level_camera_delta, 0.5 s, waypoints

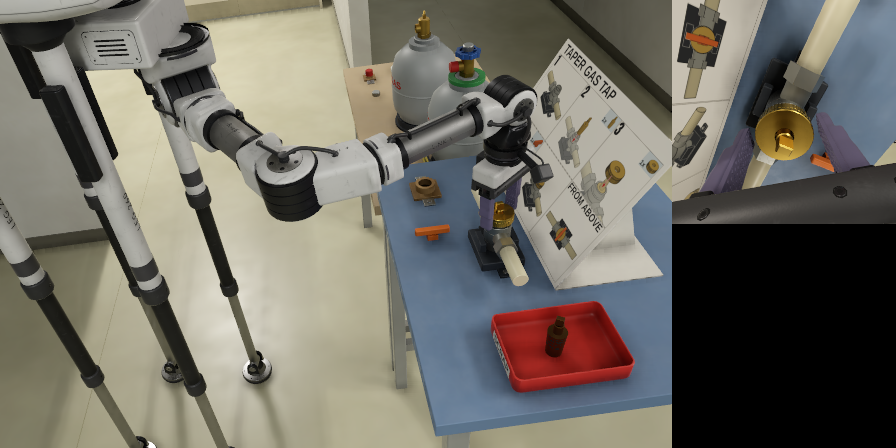R 227 689 815, 1 100 0, -73 1 -68, 63. Base. Camera 784, -6 64 76, 100 10 0

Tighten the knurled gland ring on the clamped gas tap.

R500500500499391500460
